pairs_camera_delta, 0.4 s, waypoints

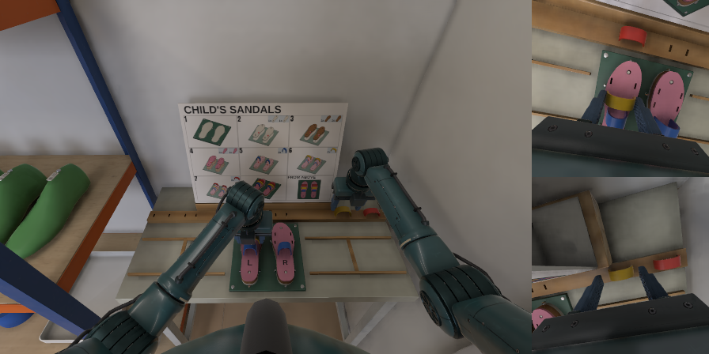R 238 86 739, 0 58 81, 100 0 0, 62. L -41 165 664, 0 57 82, 100 0 0, 49. Base. Head 0 43. Camera 625, 0 -73 -68

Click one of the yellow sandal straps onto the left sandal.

R: rotation rx=-0.3 ry=+0.2 rz=+0.2 grip=+1 | L: position x=+0 y=+5 z=+4 rotation rx=-0.5 ry=+0.4 rz=+0.0 grip=-4 | base forward=+0 left=+0 turn_left=+0.0 | head pan=-0.1 tilt=+0.0
